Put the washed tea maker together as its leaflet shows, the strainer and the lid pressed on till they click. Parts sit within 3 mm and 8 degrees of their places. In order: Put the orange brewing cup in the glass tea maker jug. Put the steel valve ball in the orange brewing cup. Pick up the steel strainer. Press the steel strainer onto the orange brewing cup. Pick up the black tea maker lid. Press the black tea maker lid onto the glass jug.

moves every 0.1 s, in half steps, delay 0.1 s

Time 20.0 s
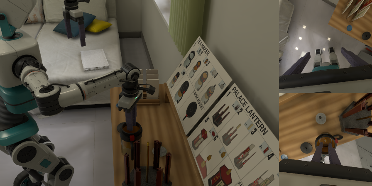C534 R491695474500600500461500408023e426635436 L414650591500600500566500425128e351595629

R577500501501510502500
R591524501498512501500
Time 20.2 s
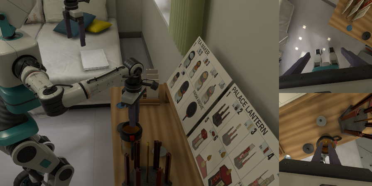C534 R495691474501600501459501409023e430637438 L414650591500600500566500425128e351595629

R595540498498512501500
R586552498498512501500
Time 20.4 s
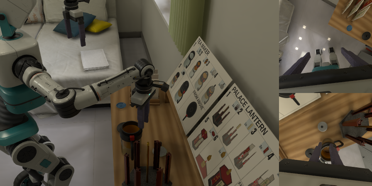C534 R505693474500600501454501411040e439644445 L415650591500600500566500425128e351595629

R573562502498512499500
R549560499497508497500
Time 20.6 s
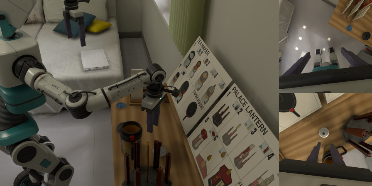C534 R517701474498600501449500414040e449653456 L415650591500600500566500425128e351595629

R526550497497506497500
R510528497499504496500
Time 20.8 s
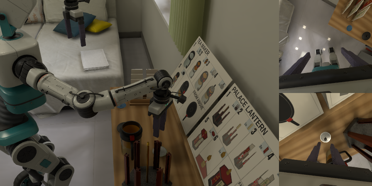C534 R520706474498600501447500415040e450654458 L415650591500600500566500425128e351595629

hold
R502500499
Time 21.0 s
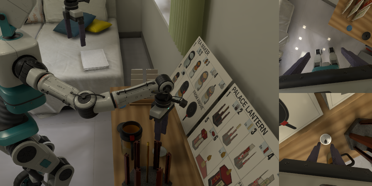C534 R522709473499600501446500416040e450655458 L415650591500600500566500425128e351595629

hold
R502504499
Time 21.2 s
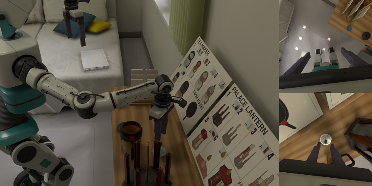C534 R522709473500600500446500416040e450655458 L415650591500600500566500425128e351595629

R501526498
R501554498
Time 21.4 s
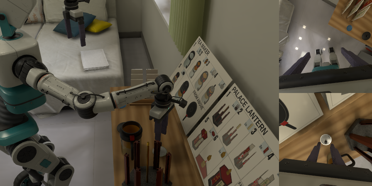C534 R522709473500600500446500416040e450655458 L415650591500600500566500425128e351595629

R501574498
R500578500e497510497
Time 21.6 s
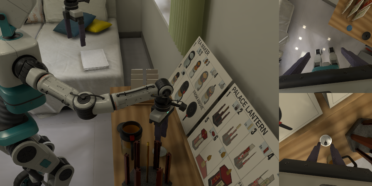C534 R522717473500600500446500416040e449657457 L415650591500600500566500425128e351595629

R500564500
R500542500
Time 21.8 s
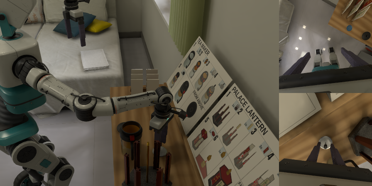C534 R522724473499600500446500416040e449657457 L415650591500600500566500425128e351595629

R498522501
R500506500
